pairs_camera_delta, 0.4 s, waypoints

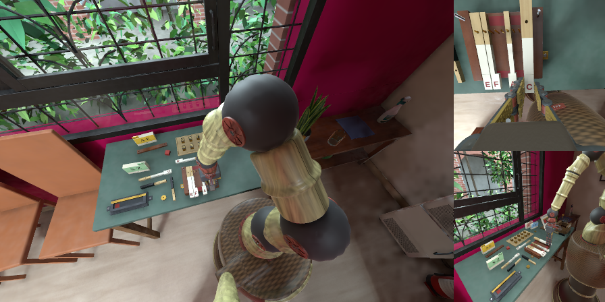R -77 179 861, 0 55 84, 96 -22 15, 21. Base. Camera 905, 0 -54 -84

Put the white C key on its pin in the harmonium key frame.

position x=-1 y=+6 z=+0 rotation rx=-0.2 ry=+0.0 rz=+0.2 grip=-10 | base forward=+0 left=+0 turn_left=+0.0
